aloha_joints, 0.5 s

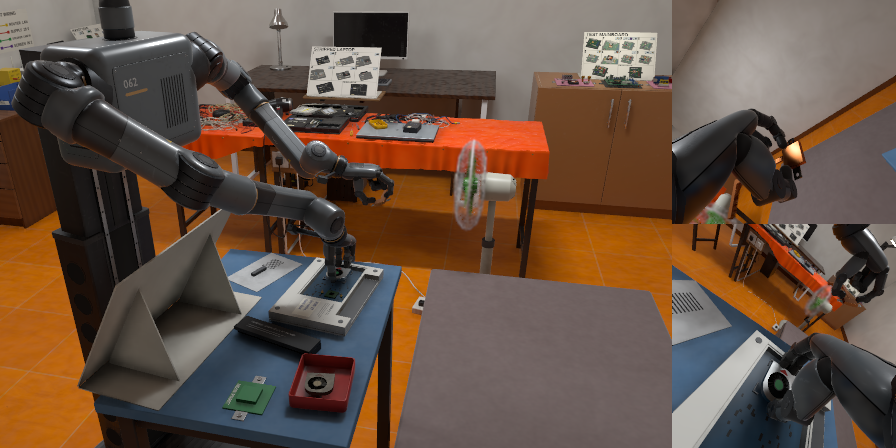R joints 62 -5 -95 59 81 -29 -24, 408 260 811, 2 -1 -100, -12 99 -1, 49, tips 16 14 124, 27 80 125, 6 80 124, -14 43 56. L joints -38 65 -11 103 -51 -32 124, 423 503 921, 43 21 -88, -80 -37 -47, 14, tips 17 -25 108, 26 -67 110, 6 -45 63, -14 -43 57. Torso joints 781. Base. Camera 1025 -910 1558, -42 80 -42, 89 46 -2
[-0.655, 1.139, -0.189, 1.806, -0.893, -0.554, 2.168, 0.15, 0.017, -0.025, 0.108, 0.026, -0.067, 0.110, 0.006, -0.045, 0.063, -0.014, -0.043, 0.057, 1.083, -0.086, -1.663, 1.028, 1.421, -0.514, -0.422, 0.52, 0.016, 0.014, 0.124, 0.027, 0.080, 0.125, 0.006, 0.080, 0.124, -0.014, 0.043, 0.056, 0.781, 0.000, 0.000, 0.000]

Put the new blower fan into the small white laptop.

[-0.656, 1.140, -0.188, 1.806, -0.893, -0.554, 2.168, 0.00, 0.020, -0.047, 0.098, 0.024, -0.045, 0.096, 0.006, -0.045, 0.063, -0.013, -0.043, 0.057, 1.075, -0.091, -1.662, 1.018, 1.430, -0.512, -0.443, 0.36, 0.020, 0.053, 0.113, 0.025, 0.060, 0.121, 0.006, 0.060, 0.119, -0.013, 0.043, 0.056, 0.781, 0.000, 0.000, 0.000]
